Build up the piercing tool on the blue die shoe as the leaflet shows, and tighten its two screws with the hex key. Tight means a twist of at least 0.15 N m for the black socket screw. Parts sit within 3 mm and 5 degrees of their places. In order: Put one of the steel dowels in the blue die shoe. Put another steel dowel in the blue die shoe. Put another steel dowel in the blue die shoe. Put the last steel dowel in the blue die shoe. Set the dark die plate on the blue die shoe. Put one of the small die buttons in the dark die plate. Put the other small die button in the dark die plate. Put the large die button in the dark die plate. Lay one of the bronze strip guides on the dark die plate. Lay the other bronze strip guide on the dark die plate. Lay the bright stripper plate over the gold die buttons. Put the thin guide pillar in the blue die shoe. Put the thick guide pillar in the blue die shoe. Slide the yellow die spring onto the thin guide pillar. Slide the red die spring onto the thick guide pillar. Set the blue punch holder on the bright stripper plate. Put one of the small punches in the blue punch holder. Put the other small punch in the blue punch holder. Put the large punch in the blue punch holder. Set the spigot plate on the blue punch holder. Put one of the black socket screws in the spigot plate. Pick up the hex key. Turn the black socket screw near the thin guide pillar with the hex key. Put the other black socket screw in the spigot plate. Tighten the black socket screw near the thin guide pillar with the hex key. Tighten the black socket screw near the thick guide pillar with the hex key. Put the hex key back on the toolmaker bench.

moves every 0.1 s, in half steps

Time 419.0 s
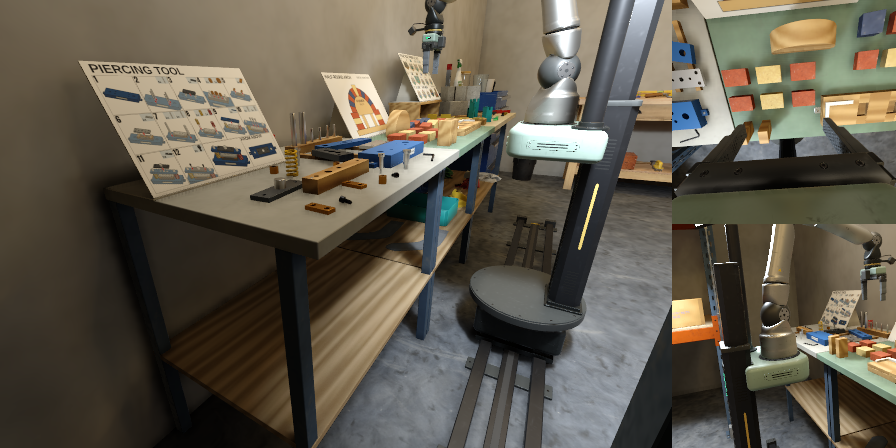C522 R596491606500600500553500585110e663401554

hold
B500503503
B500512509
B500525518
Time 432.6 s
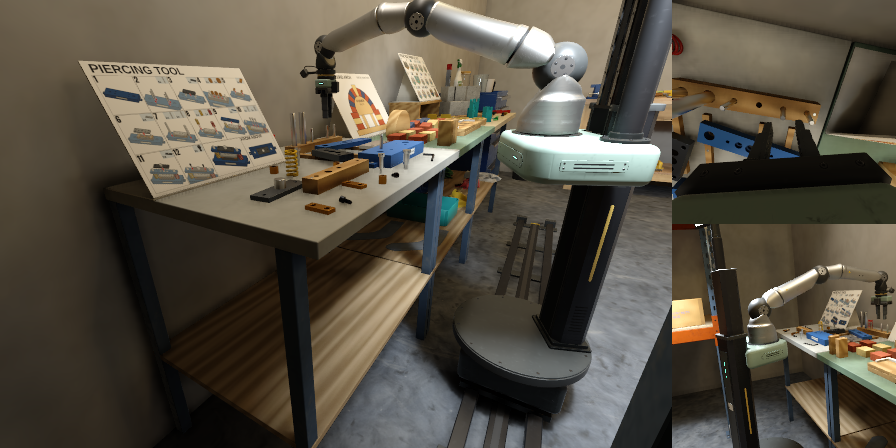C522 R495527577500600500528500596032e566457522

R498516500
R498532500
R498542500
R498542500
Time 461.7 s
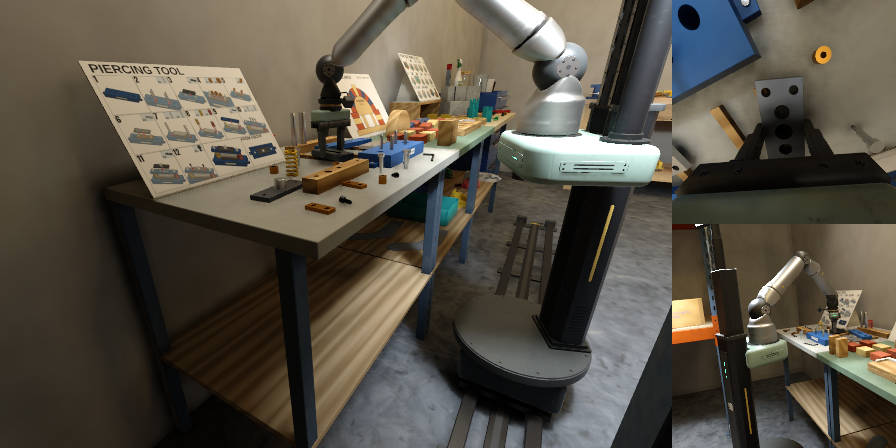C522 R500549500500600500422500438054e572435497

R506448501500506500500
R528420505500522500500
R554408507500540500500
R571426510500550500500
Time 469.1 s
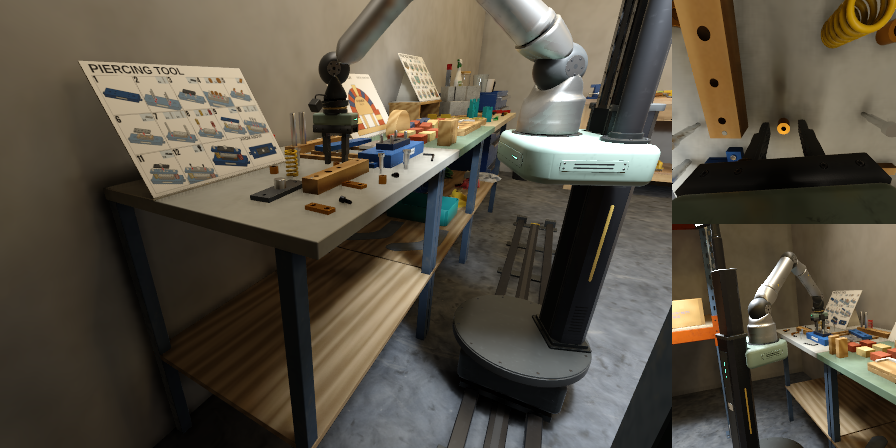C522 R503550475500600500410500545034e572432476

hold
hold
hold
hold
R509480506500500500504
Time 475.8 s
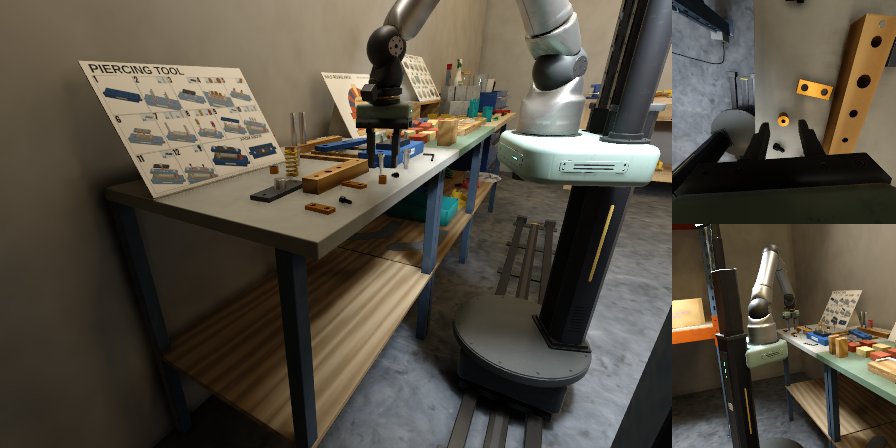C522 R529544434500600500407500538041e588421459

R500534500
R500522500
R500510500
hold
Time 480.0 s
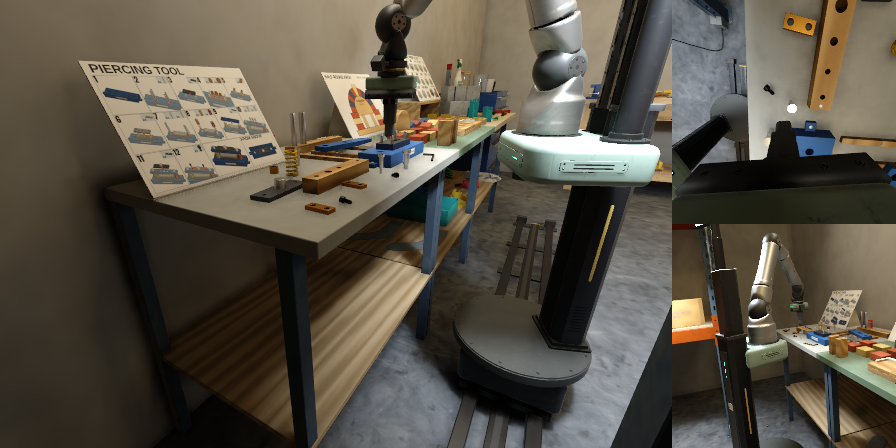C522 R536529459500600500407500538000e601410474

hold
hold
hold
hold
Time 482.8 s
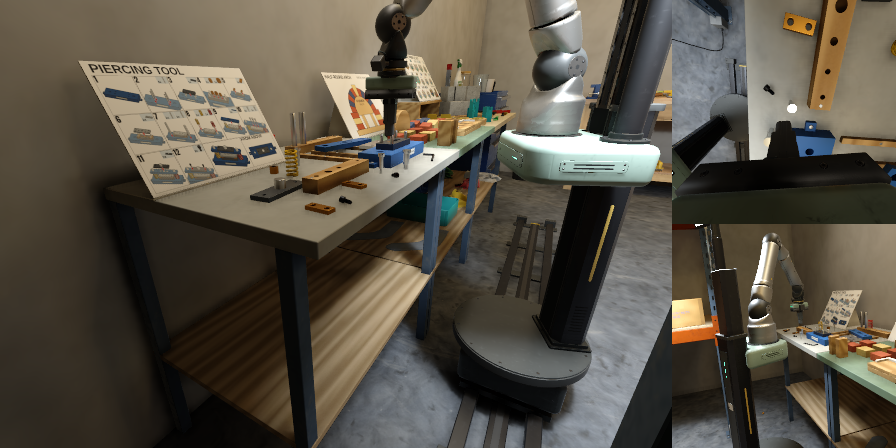C522 R536529459500600500407500538000e601410474

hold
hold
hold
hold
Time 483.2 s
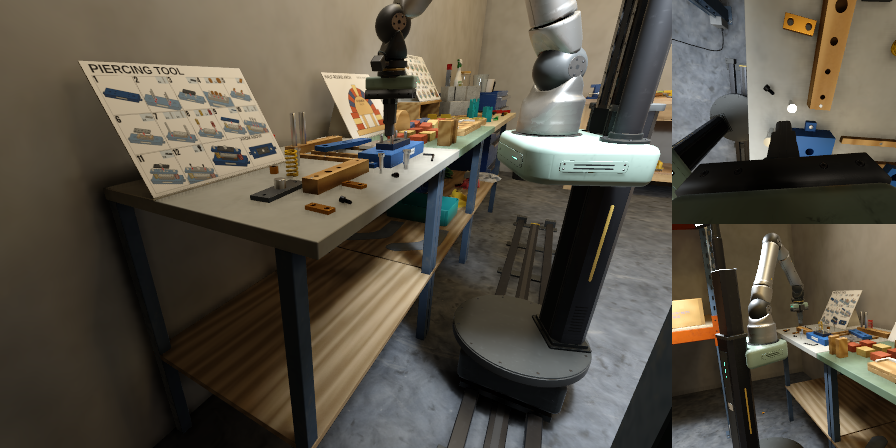C522 R536529459500600500407500538000e601410474

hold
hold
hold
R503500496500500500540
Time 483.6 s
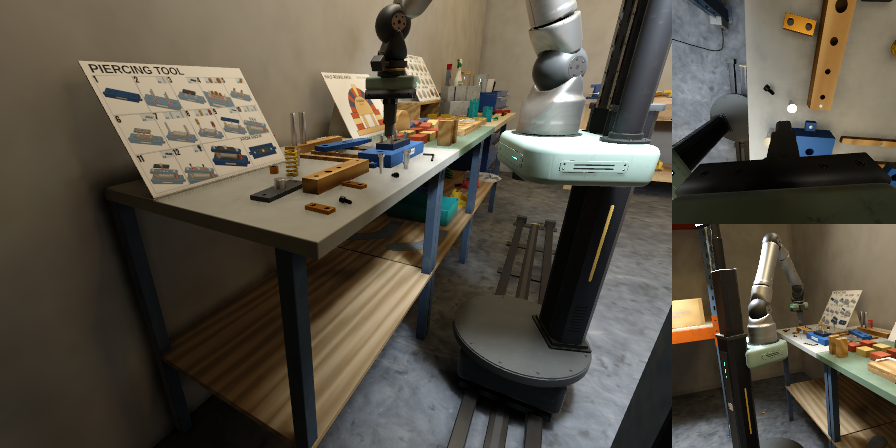C522 R536529459500600500407500538000e601410474

R511502480500502500500
R523504457502506498500
R538504431505510497500
R549506411507512495500
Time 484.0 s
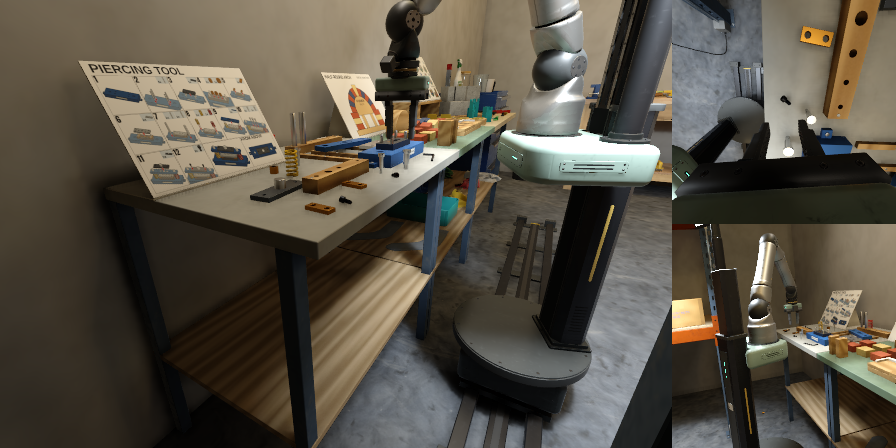C522 R541530450502600502409501542040e603409470

R557508402507512495500
R557508400507512497500
R557508400507512497500
R555508400507512495500
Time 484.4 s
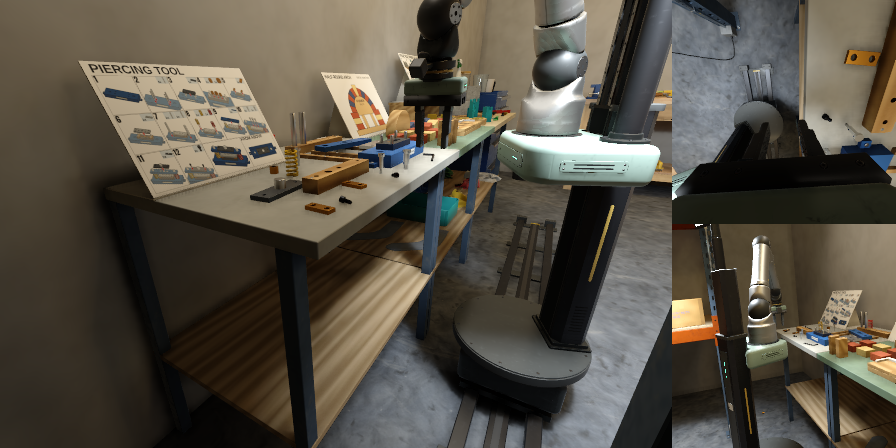C522 R556532425505600508414500551040e606410459

R555508400507512495500
R554508404507512497500
R543504426505510497500
R529502450502506498500
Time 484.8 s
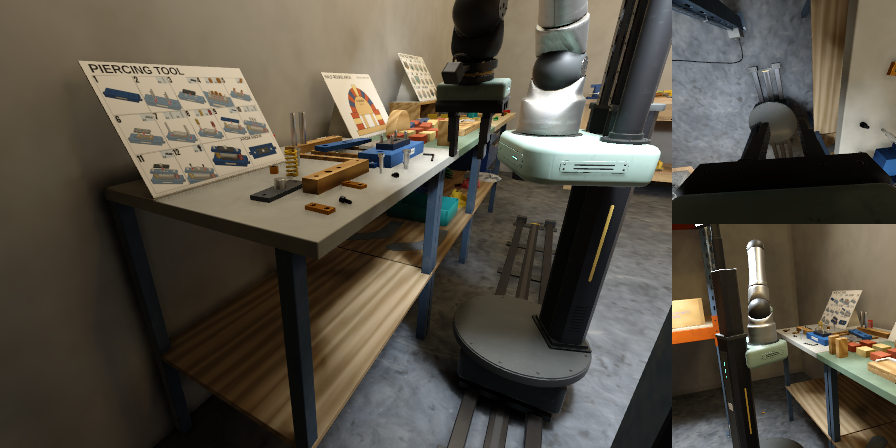C522 R566533407509599512419500558040e608414448

R512502476
R503502492
hold
hold
hold
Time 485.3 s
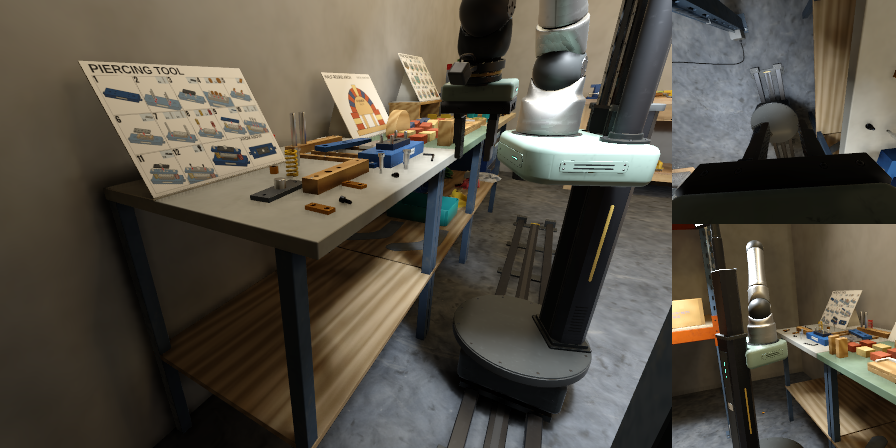C522 R567534405508599512419500558040e608414446

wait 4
R500500498
R498500498
hold
hold
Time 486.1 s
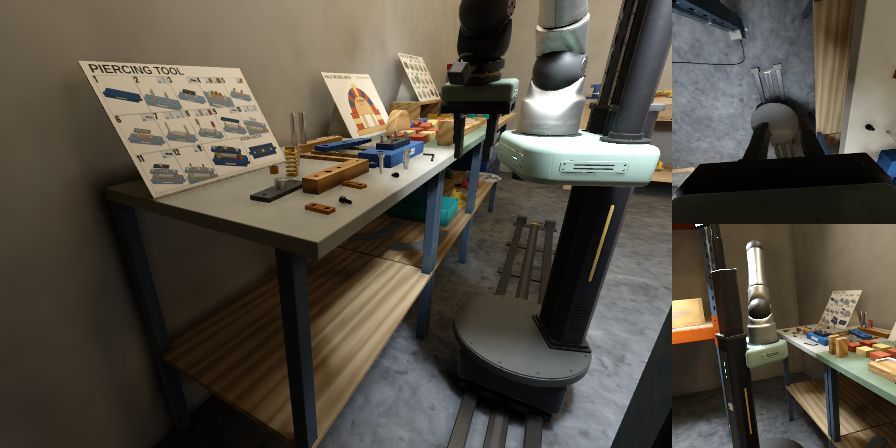C522 R567534405508599512419500558040e608414446

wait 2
R500506500e503506496
R500514500e503514496
R500520500e502520498
R500524500e500526500
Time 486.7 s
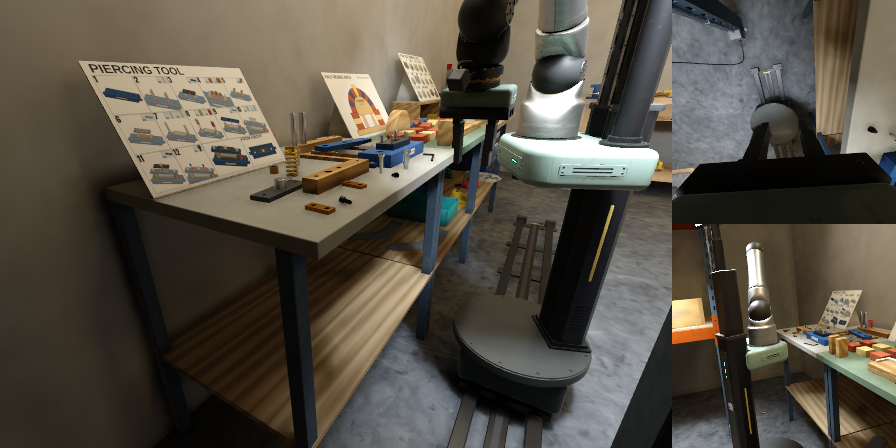C522 R567536405508599512419500558040e608417446

R502530498e500532500
R500536500e500538500
R500542500e500542498
R500546500e496544497
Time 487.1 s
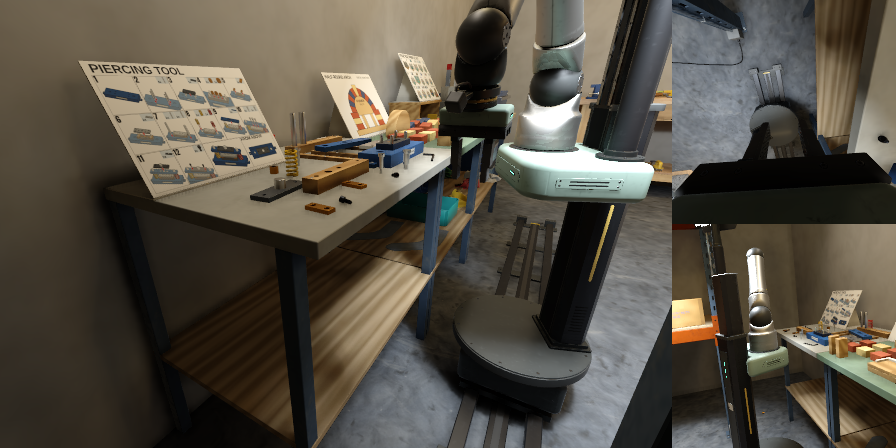C522 R567545405508599512419500558040e608425446

R500550500e495544495
R500544500e498542498
R500540500e500542500
R500540500e500542500
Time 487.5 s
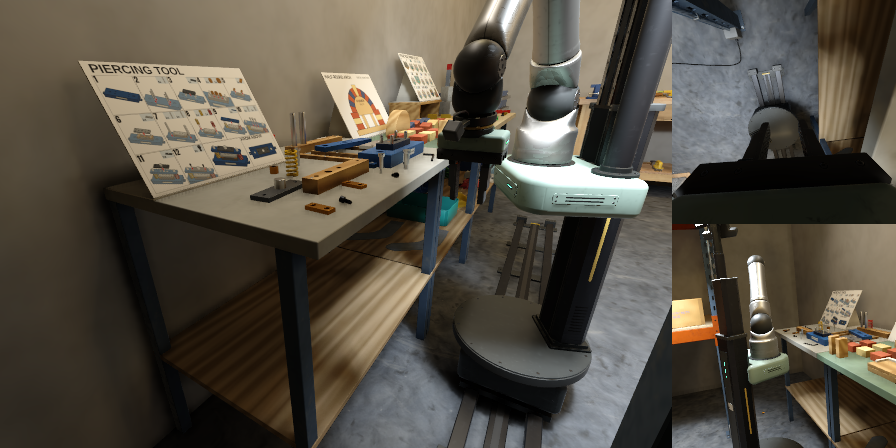C522 R567555405508599512419500558040e607435445

R500542500e498542500
R500542500e498542498
R500538500e500540500
R500538500e500540500
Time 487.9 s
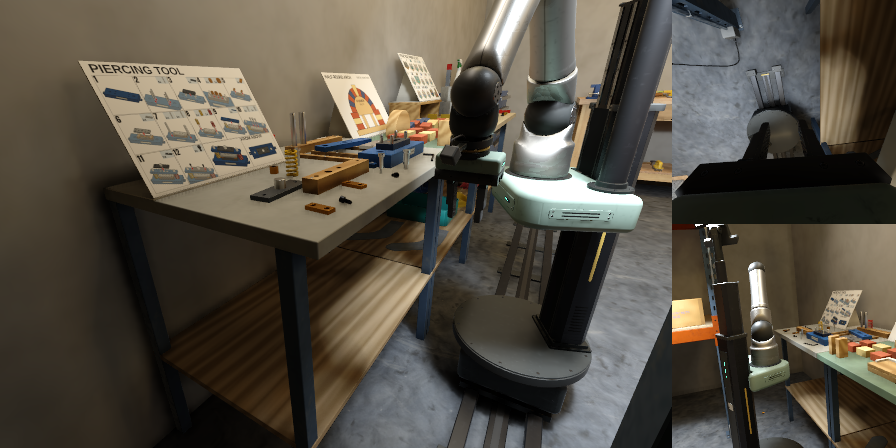C522 R567564405508599512419500558040e607444445

R500538500e500540500
R500540500e498540498
R500536500e500538500
R500536500e500538500
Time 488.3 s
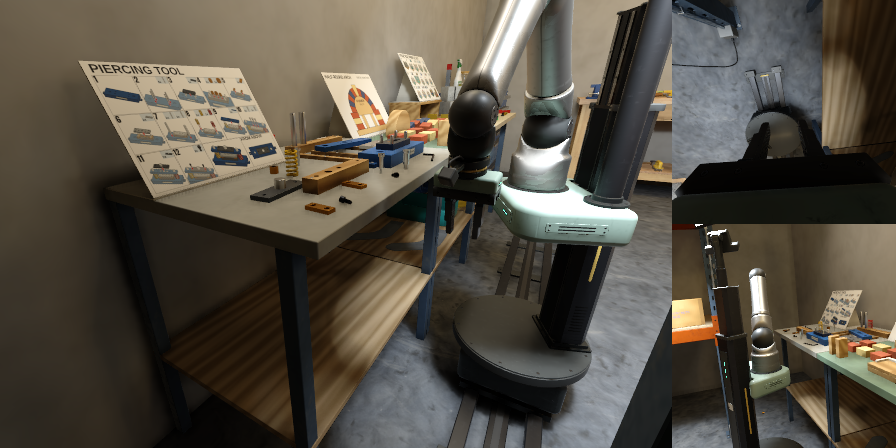C522 R567573405508599512419500558040e607452445

R500536500e500538500
R500538500e500540500
R500542500e498542500
R500542500e498542498
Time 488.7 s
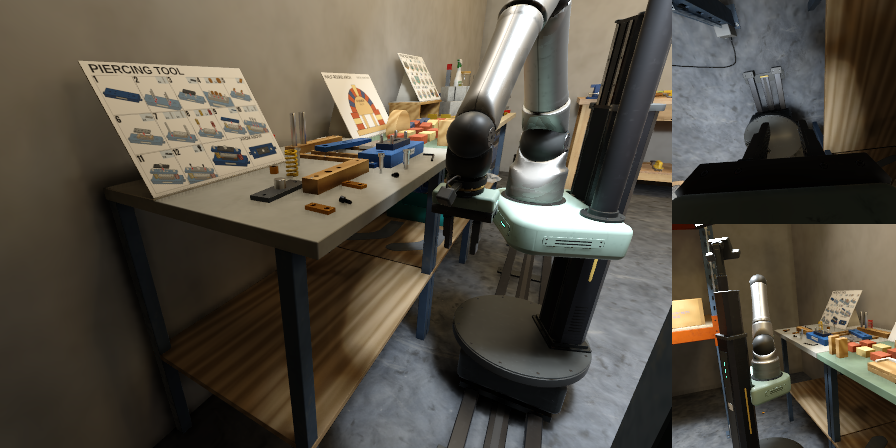C522 R567581405508599512419500558040e607461445

R500540500e500540498
R502538500e500540500
R500538500e500540500
R500538500e500540500
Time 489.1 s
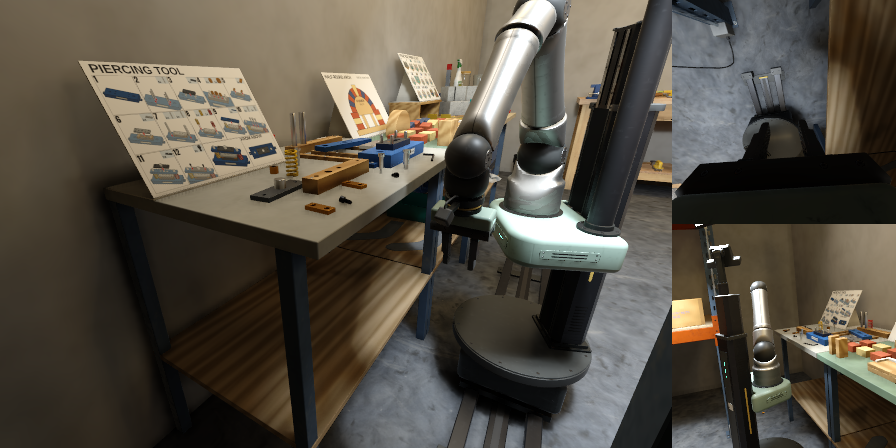C522 R567590405508599512419500558040e607470445

R500540500e498540500
R500540500e498540500
R500538500e500540500
R500540500e500540498
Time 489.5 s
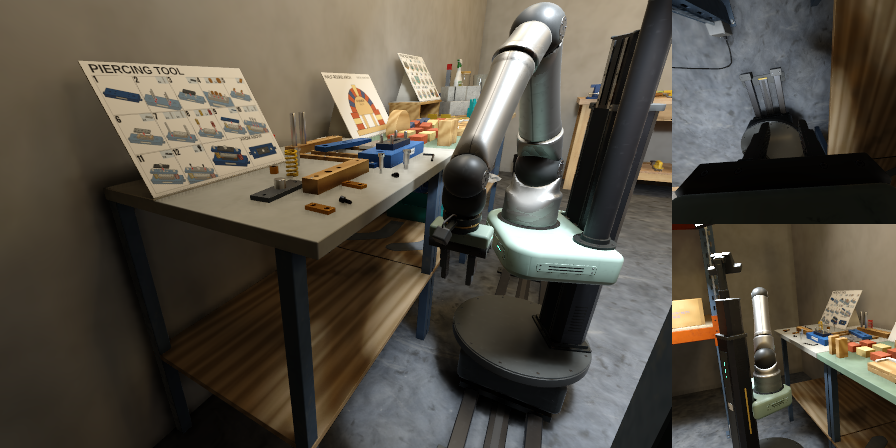C522 R567599405508599512419500558040e607479445

R500538500e500540498
R500540500e500540500
R500540500e500542500
R500540500e500542500
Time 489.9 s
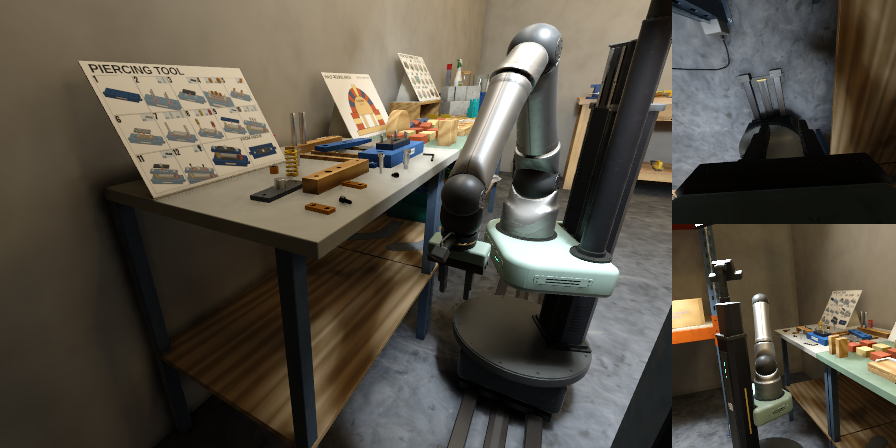C522 R567607405508599512419500558040e607488445

R500540500e498542500
R500540500e498540500
R500538500e500538500
R500536500e500538500
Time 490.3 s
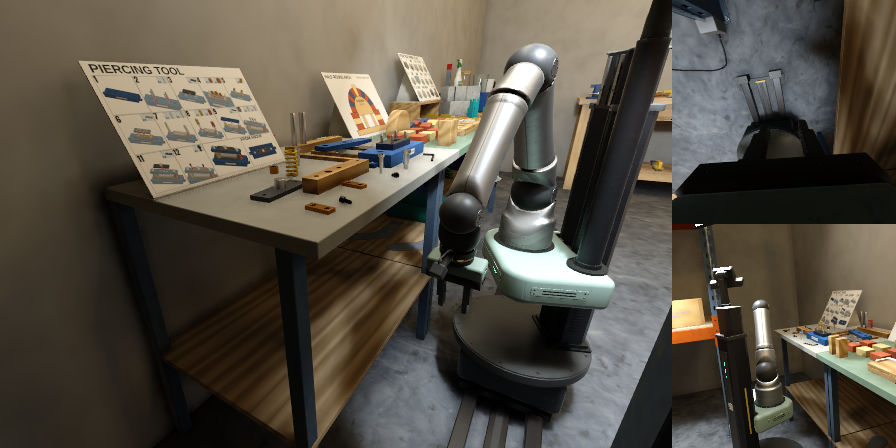C522 R567617405508599512419500558040e607497445

R500536500e500538500
R500538500e500540500
R500540500e500542500
R500540500e500542500
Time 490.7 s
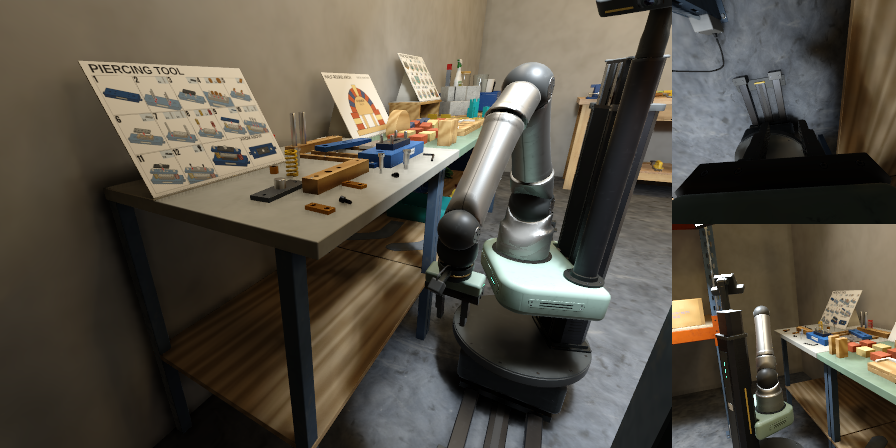C522 R567626405508599512419500558040e607505445

R500536500e502540500
R500530500e504536503
R500522500e504528503
R500516500e500518500
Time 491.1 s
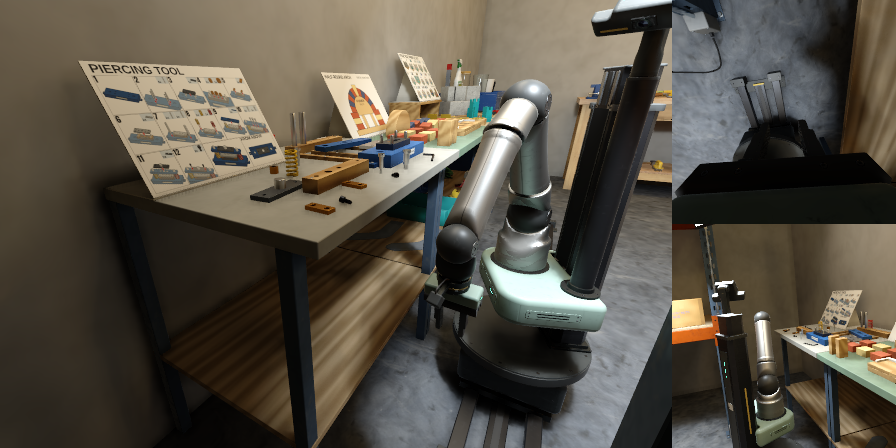C522 R567632405508599512419500558040e608513446

R502510500e498510500
Re498506500
R500502500
hold
hold
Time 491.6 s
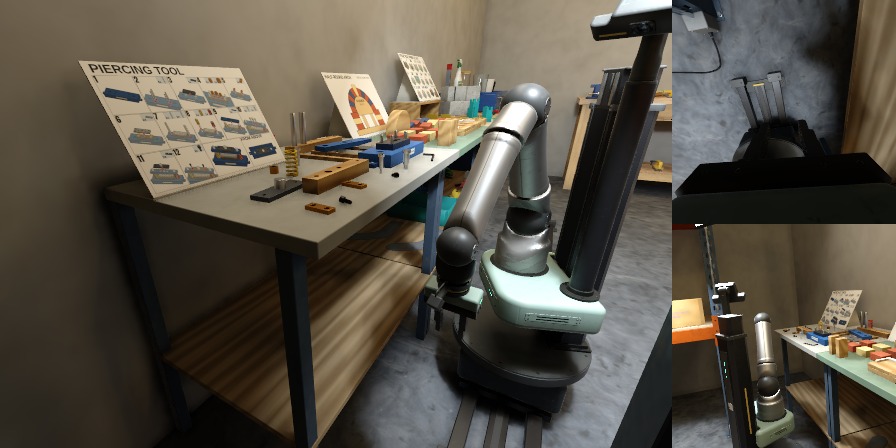C522 R567633405508599512419500558040e608514446

B500501500
B502507500
B507518500
B512530500
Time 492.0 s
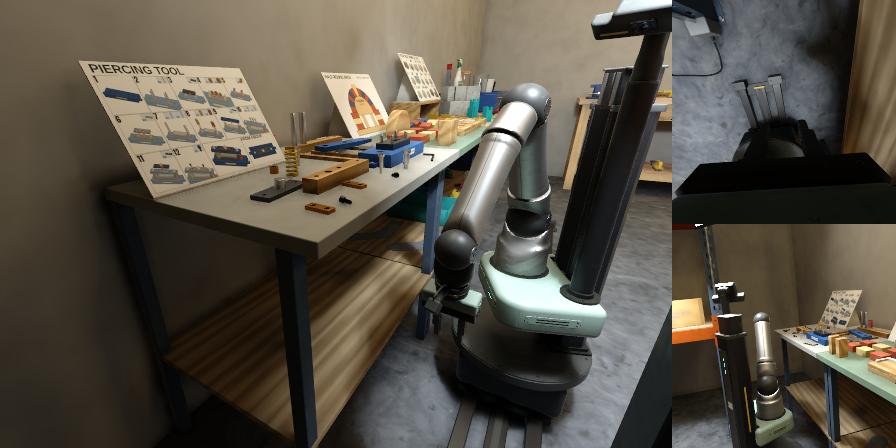C522 R564633400508599512419500558040e606514443

B516541500
B519549501
B521555501
B522557500
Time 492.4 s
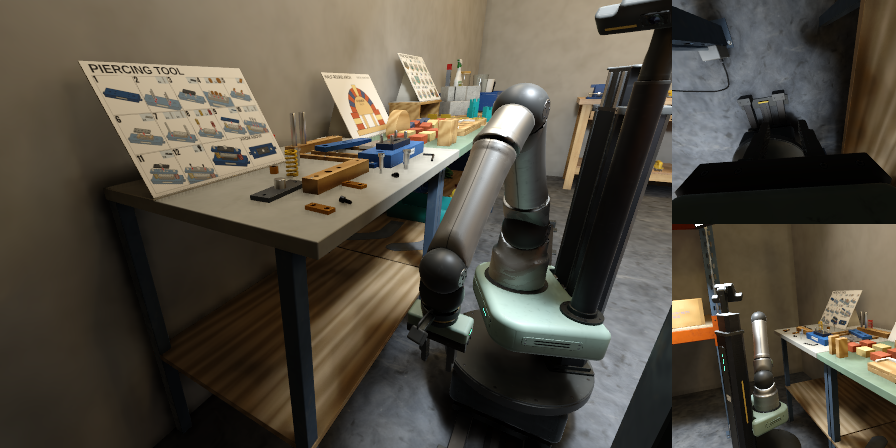C522 R551633379508599512419500558040e595514424

B522557500
B521555500
B520550500
B517543500
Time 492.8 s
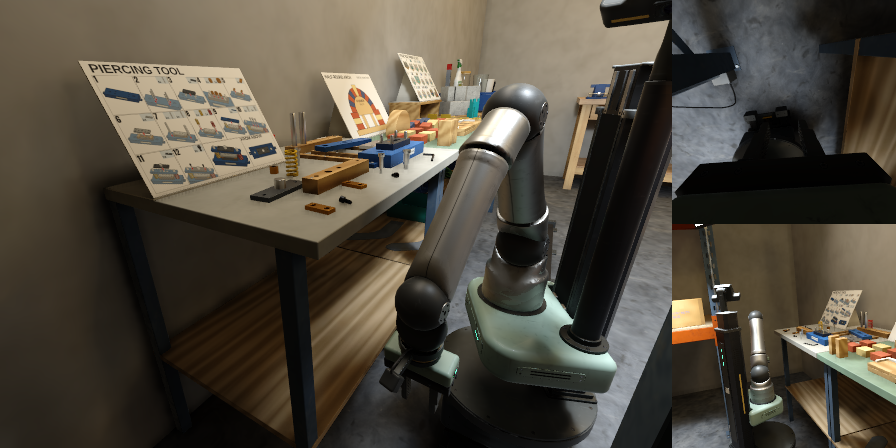C522 R538633358508599512419500558040e581514401

B513534501
B508521501
hold
hold
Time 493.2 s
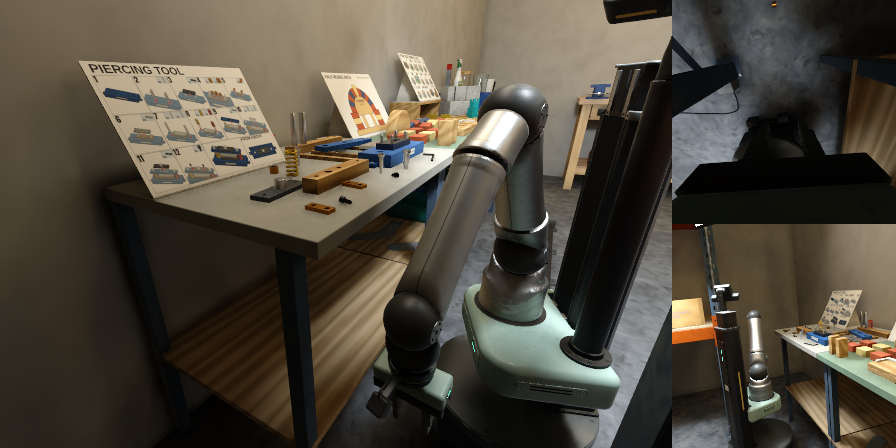C522 R534633350508599512419500558040e575514392

hold
hold
hold
R500502500
R500510500e500510500
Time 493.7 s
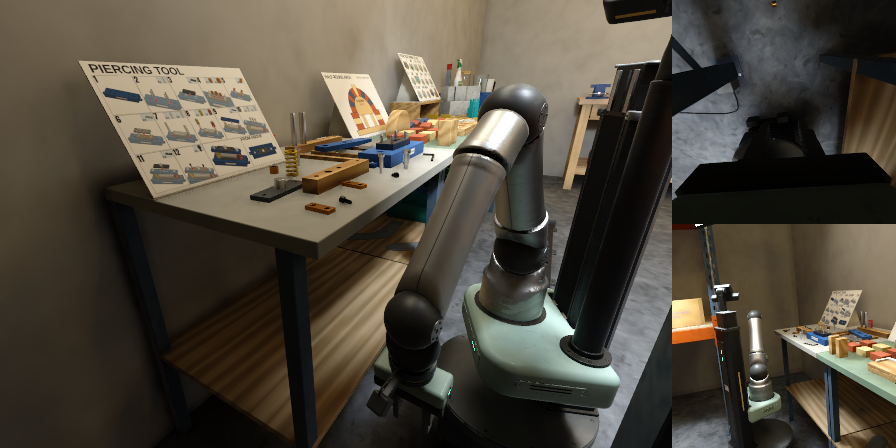C522 R534634351508599512419500558040e575514392

R500526500e500526500
R500540500e498538500
R500550500e497544495
R500548500e498544498
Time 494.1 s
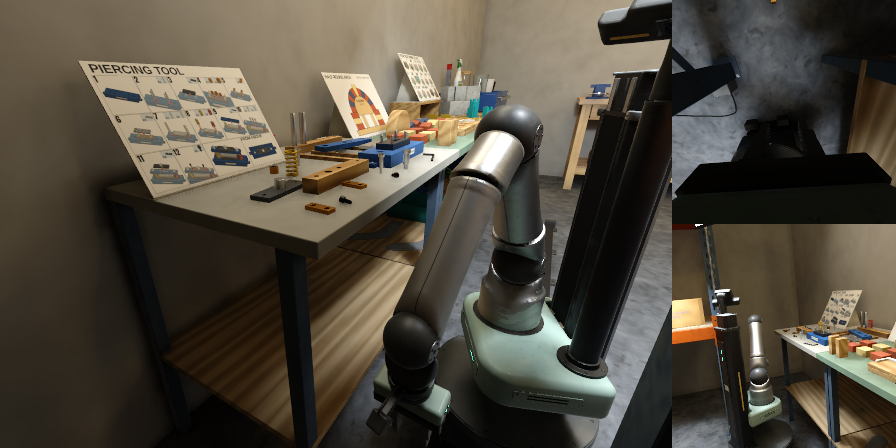C522 R534644351508599512419500558040e575522391

R500544500e500542500
R500538500e500540500
R500538500e500538500
R500534500e502538502
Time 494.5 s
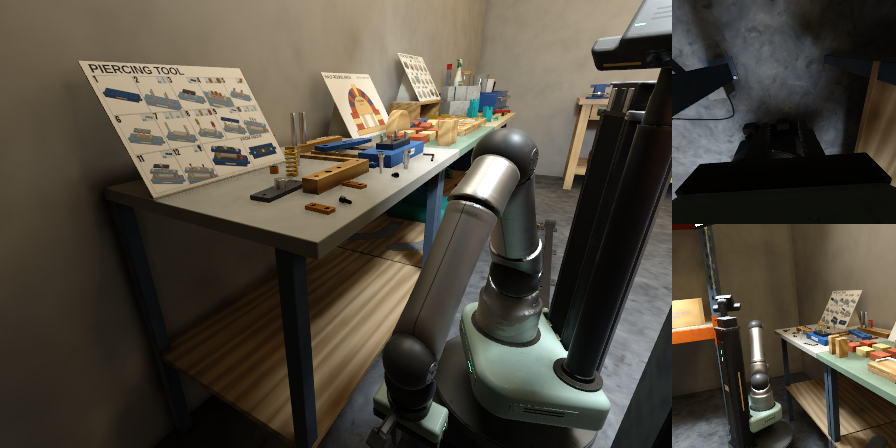C522 R534651351508599512419500558040e574531391

R500524500e505534505
hold
hold
R500502500
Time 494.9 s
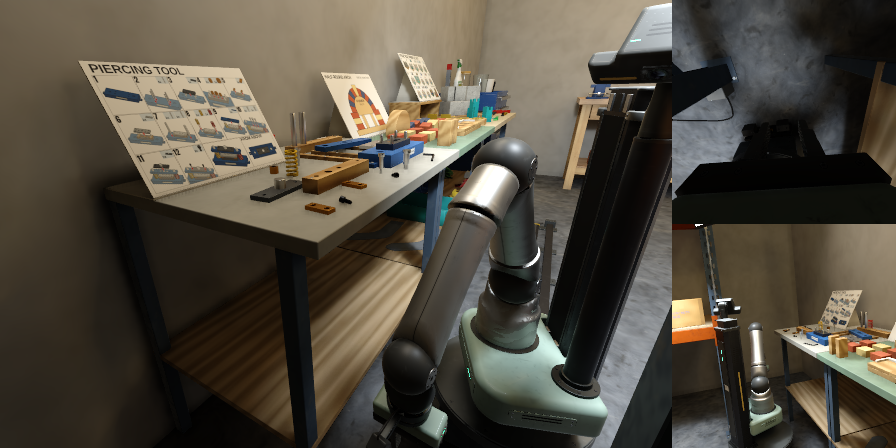C522 R534654351508599512419500558040e575535392

hold
hold
R492522487498500502500
R481546470493500505500
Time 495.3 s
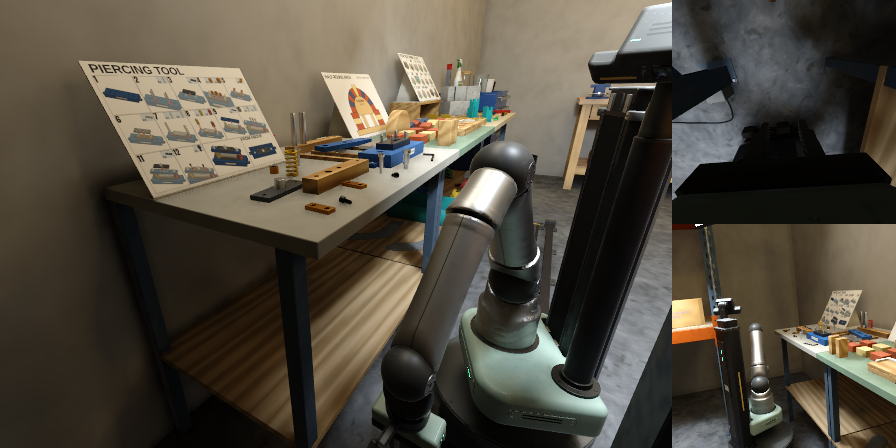C522 R533658348507599511419500558040e574536391

R469572452491500507500
R461588441488502510500
R458598436486502510500
R456598434484500512500
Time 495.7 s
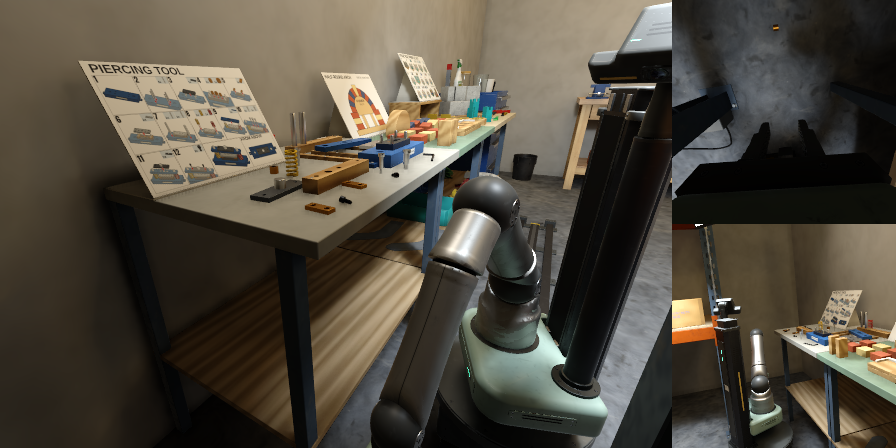C522 R525675337502600503419500559040e565548380

R456600434484500512500
R456600434484502512500
R456600436486502512500
R456598434486500512500
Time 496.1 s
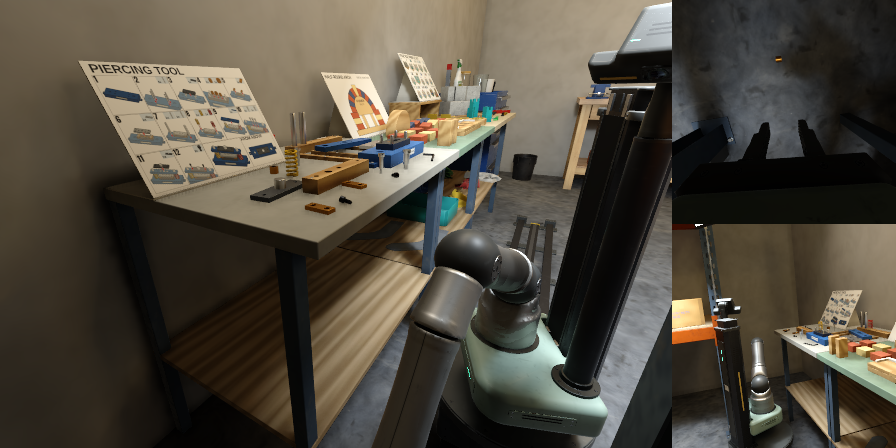C522 R516697323494600492419500559040e556567370

R458598434484500512500
R460600437484502510500
R459602439486502510500
R459602441488500510500
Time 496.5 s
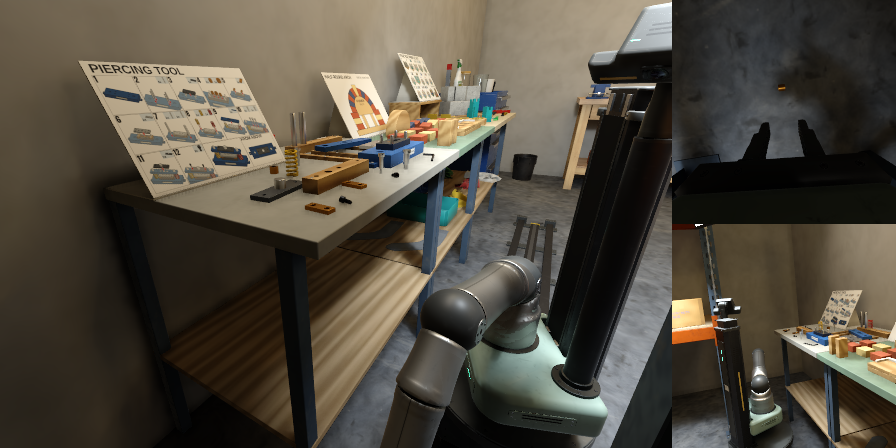C522 R506722307486597481420500560040e550590362

R464606445490500509500
R469604454491500507500
R477584468
R483558481
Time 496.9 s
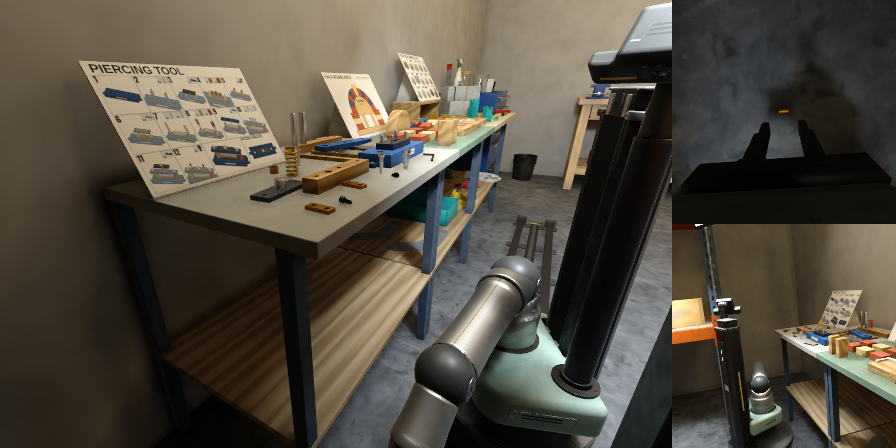C522 R500742298483596477420500560040e549617359

R491530490
hold
hold
R500500500
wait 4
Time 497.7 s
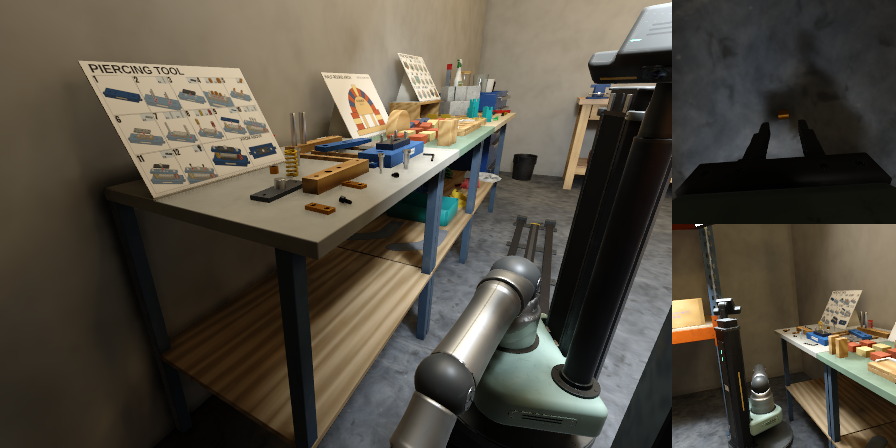C522 R499745298483596477420500560040e549623359

R497518495
R491536490500498500500
R492546489
R492542489
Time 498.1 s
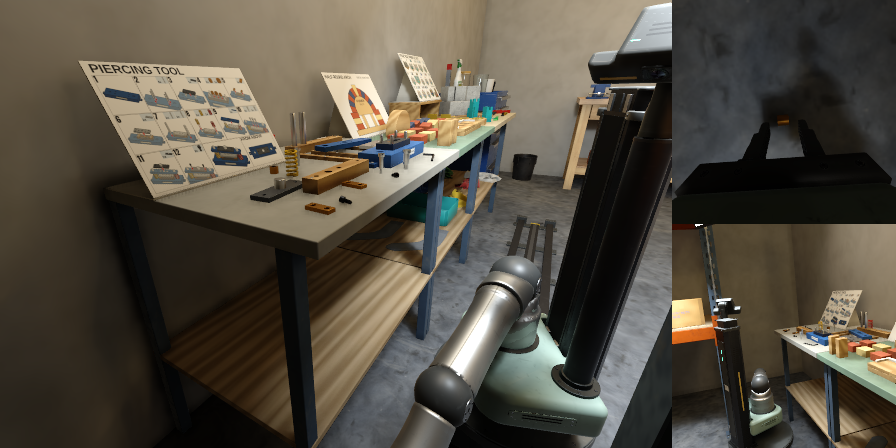C522 R498751296483596477419500559040e550633360

R495534491
R495520495
R498508498
hold
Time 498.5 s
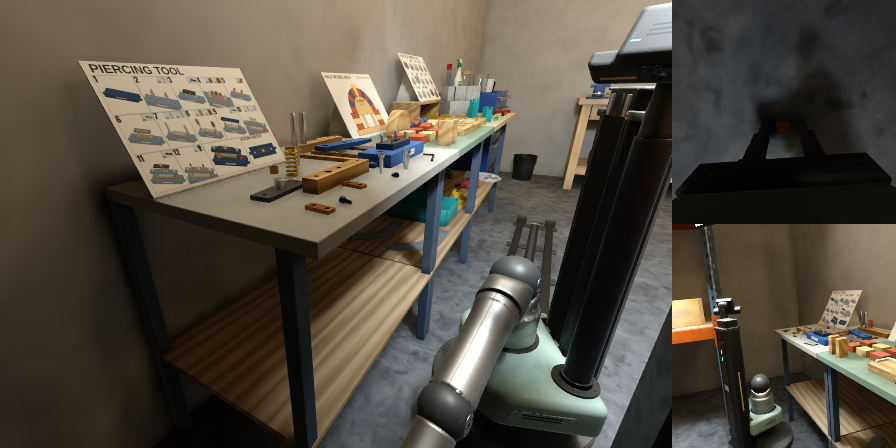C522 R497756295483596477419500559040e552642362

hold
hold
R498500500500498500460
hold
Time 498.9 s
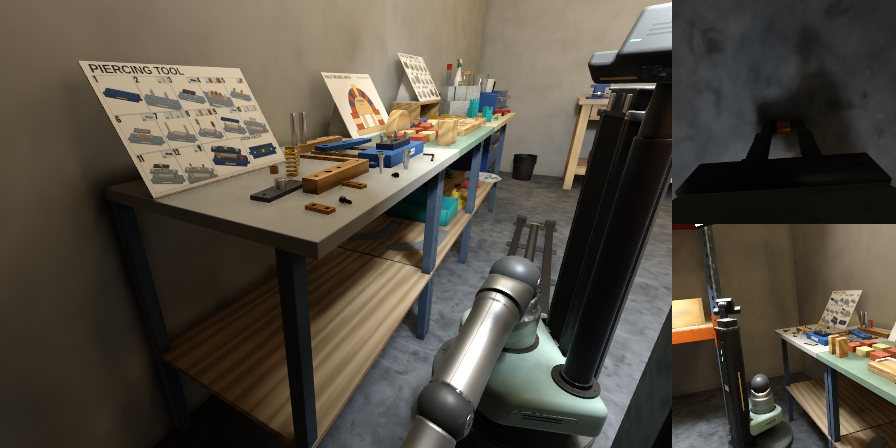C522 R497756295483596476419500558019e552642362

hold
hold
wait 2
R505478505
R508454511
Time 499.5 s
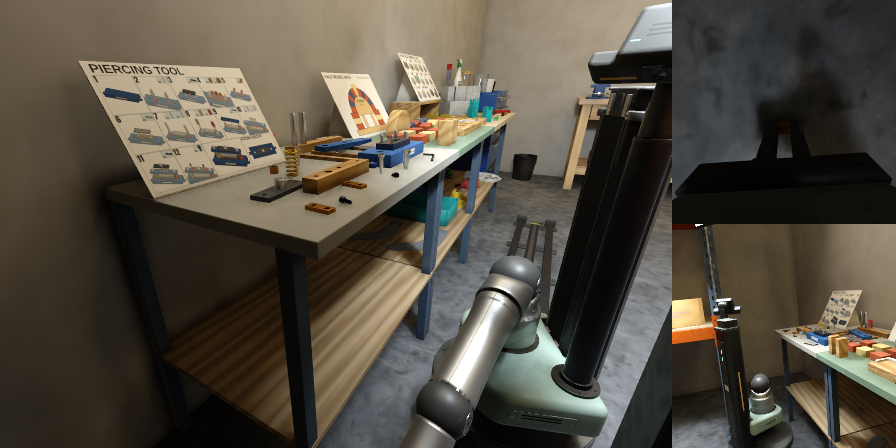C522 R498755295483596476419500558017e551638361

R511426518
R520412528
R525400534503500496500
R529398543505500495500
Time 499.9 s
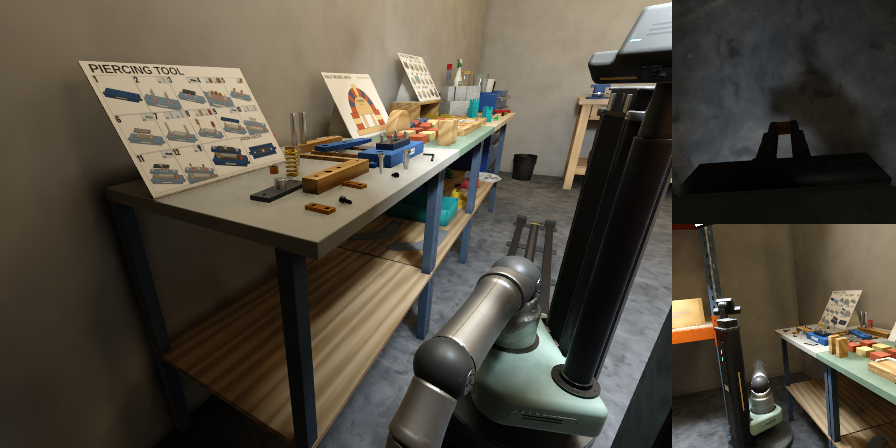C522 R501736301483596476419500558017e548610360

R533396548507500495500
R534398550509500495500
R534400554509500493500
R536400555509500493500
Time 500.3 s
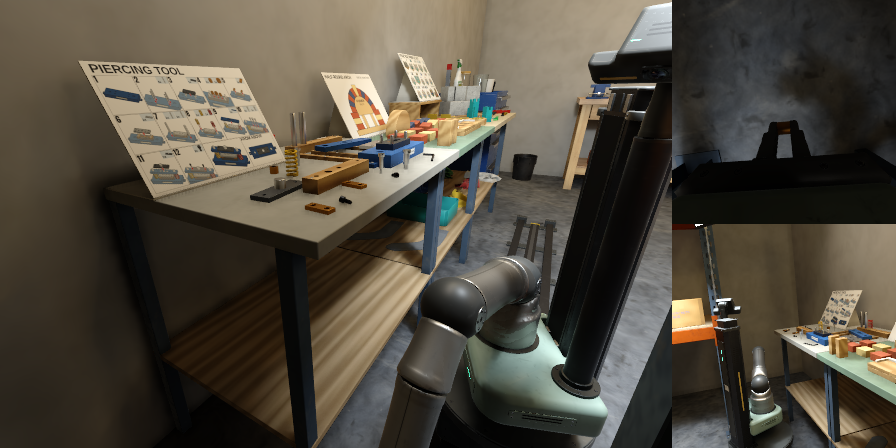C522 R508716311486597481419500558017e550583365

R536400555509500493500
R537402557509502493500
R537402557507502493500
R537402557509500493500
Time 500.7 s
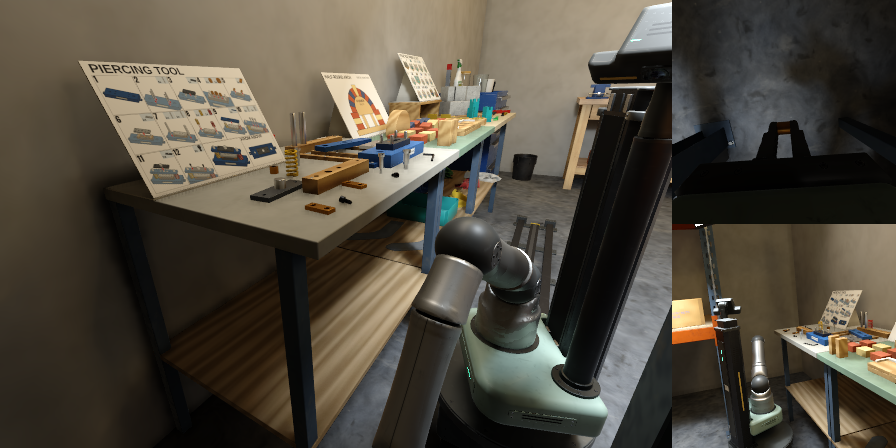C522 R516694323490599486419500559017e557560374

R535402556510500491500
R535400556510500491500e548422553
R537400557509500493500
R538402555509500493500
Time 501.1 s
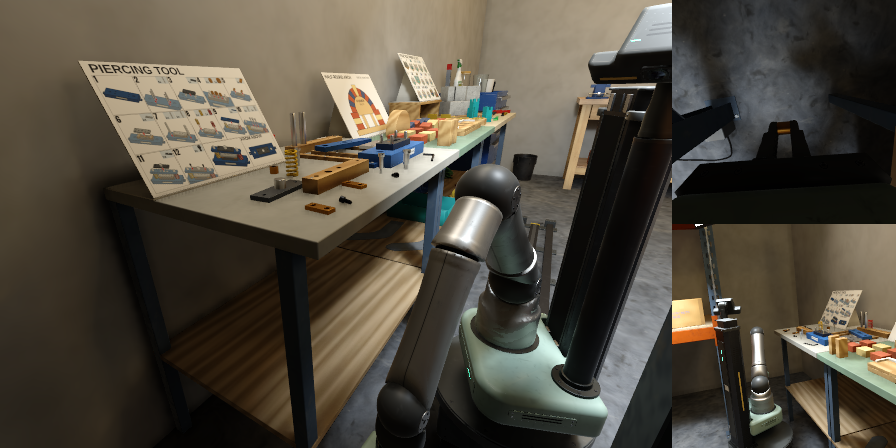C522 R525669338495600493419500559017e568542386

R536402555509500493500
R534406552509500493500
R528424541507500493500
R519448530505500495500
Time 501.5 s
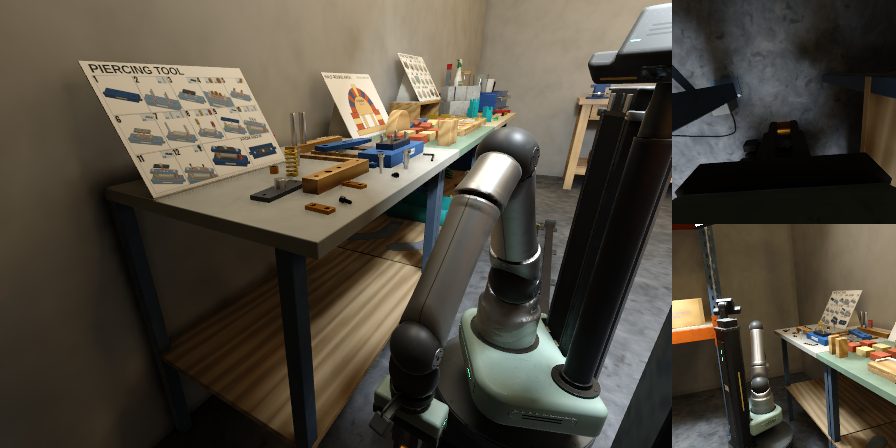C522 R532650349499600499419500559017e579531399

R510474514
hold
R500500500
hold
hold
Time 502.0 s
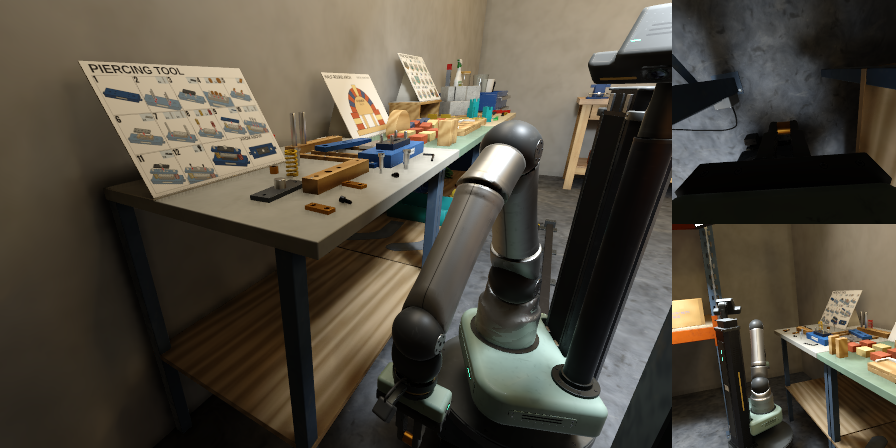C522 R534646351500600500419500559017e581529401

hold
B499497500
B496489500
B491478500
B487466500
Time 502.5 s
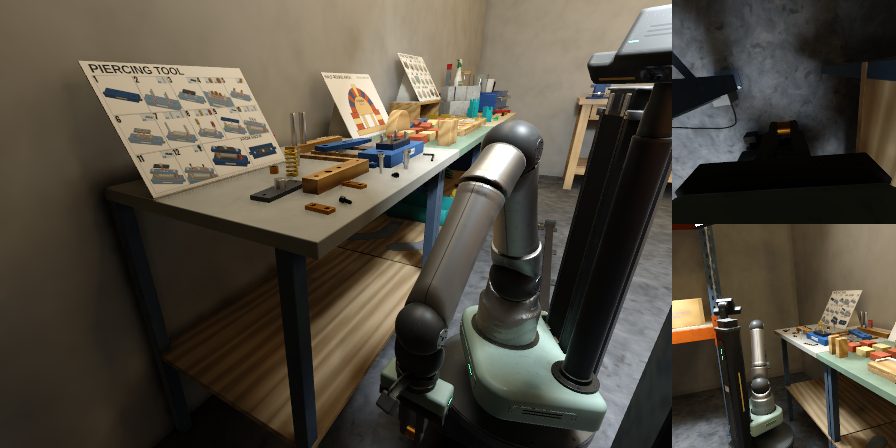C522 R536646355500600500419500559017e584529405

B484457500
B480450499
B478445499
B478442500
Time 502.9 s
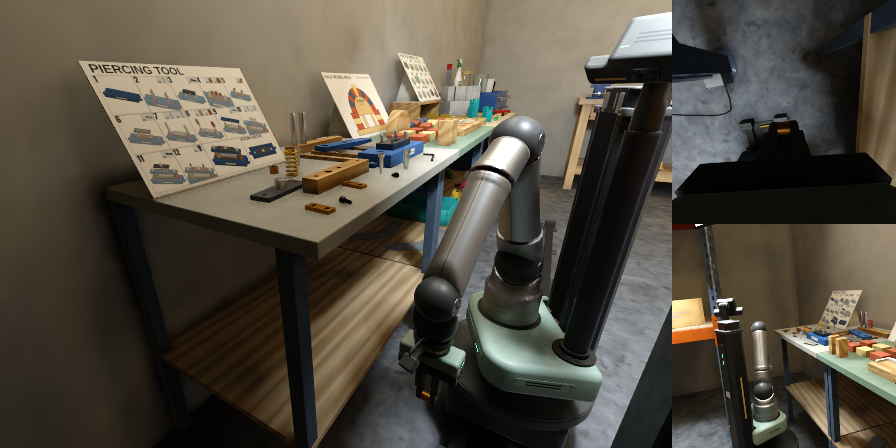C522 R546646372500600500419500559017e596529425

B478442500
B478445499
B480449499
B483455500
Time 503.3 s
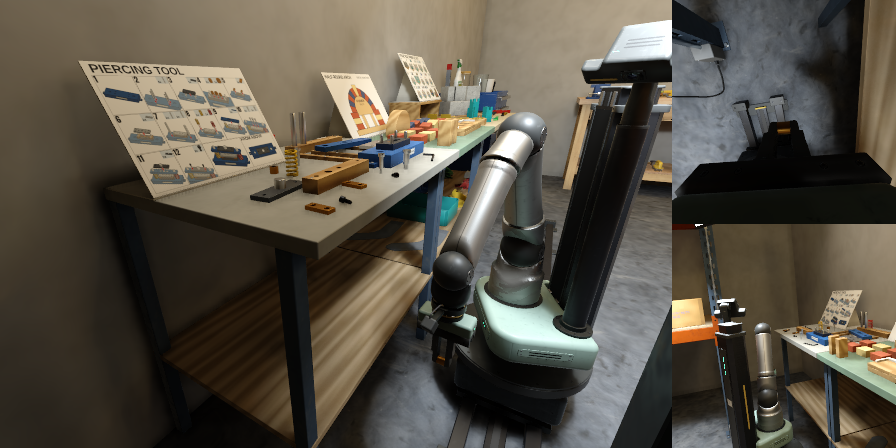C522 R561646395500600500419500559017e610529448

B486463500
B489473500
B493485500
hold
